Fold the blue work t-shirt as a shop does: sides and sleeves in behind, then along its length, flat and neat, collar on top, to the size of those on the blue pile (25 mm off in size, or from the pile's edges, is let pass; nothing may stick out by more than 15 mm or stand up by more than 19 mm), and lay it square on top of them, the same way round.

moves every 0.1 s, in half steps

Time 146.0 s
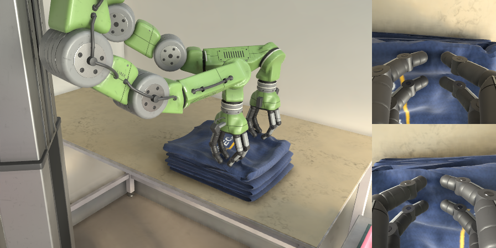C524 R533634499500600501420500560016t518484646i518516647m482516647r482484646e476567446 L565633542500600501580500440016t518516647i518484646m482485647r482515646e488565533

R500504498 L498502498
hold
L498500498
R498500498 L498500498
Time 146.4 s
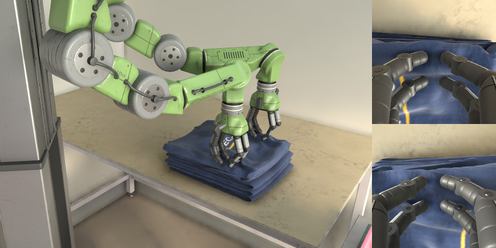C524 R533635499500600501420500560016t518484646i518516647m482516647r482484646e476567447 L565633542500600501580500440016t518516647i518484646m482485647r482515646e488565533

R498502498 L498502498
hold
R498500500
R498502500 L498502500
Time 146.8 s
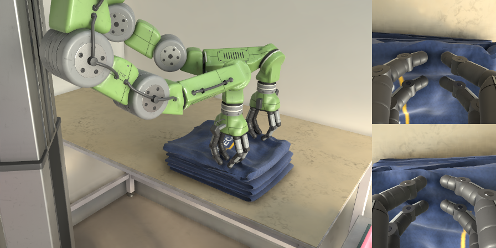C524 R533635499500600501420500560016t518484646i518516647m482516647r482484646e476567447 L565634542500600500580500440016t518516647i518484646m482485647r482515646e488565533

hold
hold
R498502498 L500500498
L498502498
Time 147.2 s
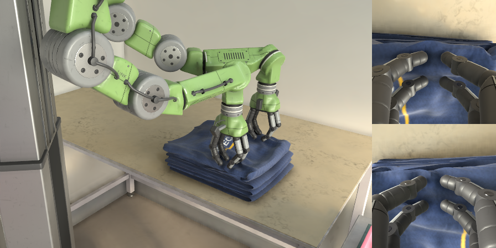C524 R533636499500600501420500561016t518484646i518516647m482516647r482484646e476568447 L565634542500600500580500440016t518516647i518484646m482485647r482515646e488565533

L498502498
R498502498
L498500498
L498502498
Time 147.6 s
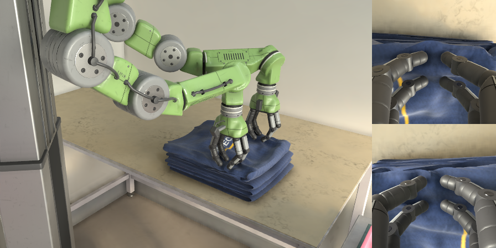C524 R533637499500600501420500561015t518484646i518516647m482516647r482484646e476568447 L565635542500600500580500440016t518516647i518484646m482485647r482515646e488565533

R500502498
L498500500
L498500500
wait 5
Ri500501499
